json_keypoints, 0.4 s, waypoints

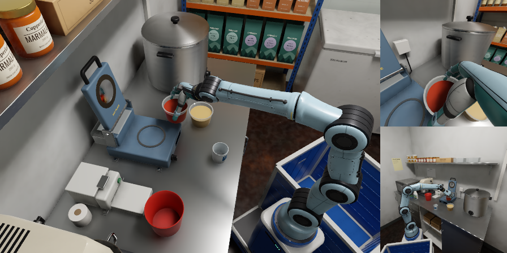R 539 -585 176, 46 -21 -86, -42 -91 0, 106, tips 17 -12 147, 25 110 149, 5 112 149, -15 107 145, -33 105 130. Camera 896 151 995, -33 -56 -76, -86 51 0
{"arm": {"points": [483.3, -559.2, 279.2, 565.2, -527.7, 176.0, 512.8, -641.9, 176.0], "thumb": [17.2, -12.4, 146.9], "index": [24.9, 109.9, 148.7], "middle": [4.9, 112.1, 149.3], "ring": [-15.0, 107.0, 144.7], "little": [-33.1, 105.3, 130.3]}}

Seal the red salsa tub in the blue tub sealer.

{"arm": {"points": [572.8, -551.9, 269.8, 649.2, -519.2, 167.0, 613.2, -623.9, 166.6], "thumb": [16.9, 22.2, 152.0], "index": [24.3, 91.2, 149.0], "middle": [4.7, 96.9, 148.2], "ring": [-15.0, 101.5, 144.6], "little": [-33.1, 105.2, 130.4]}}
